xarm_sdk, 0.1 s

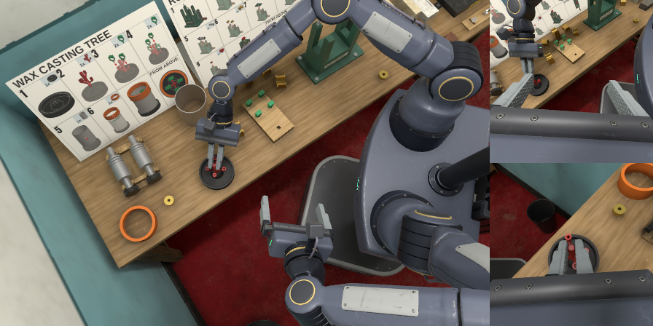R 568 112 892, -5 72 -69, 100 7 1, 11. L 347 208 1103, 25 -76 -60, -97 -16 -20, 110. Base. Camera 399 347 1873, 9 -25 -96, -96 -27 -2
right.set_servo_cartesian([568.0, 111.7, 892.3, 179.6, -46.5, 94.3])
right.set_gripper_position(85)
left.set_servo_cartesian([347.4, 207.8, 1102.9, -161.4, -50.4, -95.2])
left.set_gripper_position(850)
base.move(0.0, 0.0, 0.0)

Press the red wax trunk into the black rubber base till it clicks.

right.set_servo_cartesian([568.0, 111.9, 891.0, 179.5, -46.3, 94.3])
right.set_gripper_position(0)
left.set_servo_cartesian([348.0, 207.9, 1102.7, -161.4, -50.5, -95.1])
base.move(-0.1, 0.1, 0.0)
